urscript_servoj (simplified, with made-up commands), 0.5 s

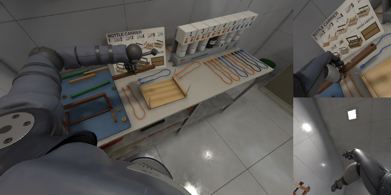R joints 137 20 -67 101 22 -77 70, 418 18 908, 98 19 -2, 1 6 100, 96, tips 15 -12 123, 21 106 124, 4 106 125, -13 107 122, -28 104 102. L joints 75 55 -86 105 43 -88 96, 568 317 168, 0 1 -100, -74 -68 0, 12, tips 15 -33 125, 21 -60 126, 4 -60 125, -13 -57 122, -27 -56 109. Torso joints 744. Base. Head 25 55. Camera 116 30 645, 52 24 -82, 42 -91 0
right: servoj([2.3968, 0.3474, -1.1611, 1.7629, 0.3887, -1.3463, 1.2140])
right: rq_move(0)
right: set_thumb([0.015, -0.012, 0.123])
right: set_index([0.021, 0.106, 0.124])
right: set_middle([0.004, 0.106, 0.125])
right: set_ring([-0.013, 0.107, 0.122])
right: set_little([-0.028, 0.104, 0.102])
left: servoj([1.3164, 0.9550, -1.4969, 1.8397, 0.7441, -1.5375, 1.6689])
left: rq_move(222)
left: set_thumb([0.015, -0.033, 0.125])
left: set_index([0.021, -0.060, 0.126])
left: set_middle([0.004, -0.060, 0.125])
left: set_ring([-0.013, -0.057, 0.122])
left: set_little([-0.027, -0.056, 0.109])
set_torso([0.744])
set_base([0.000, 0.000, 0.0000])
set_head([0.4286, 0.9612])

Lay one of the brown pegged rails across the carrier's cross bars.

right: servoj([2.3974, 0.3475, -1.1604, 1.7617, 0.3893, -1.3447, 1.2134])
left: servoj([1.3939, 0.5615, -1.4731, 1.4622, 0.7751, -1.5817, 1.6127])
left: rq_move(255)
left: set_thumb([0.015, -0.041, 0.123])
left: set_index([0.021, -0.055, 0.124])
left: set_middle([0.004, -0.060, 0.126])
left: set_ring([-0.013, -0.056, 0.122])
set_head([0.4311, 0.9588])
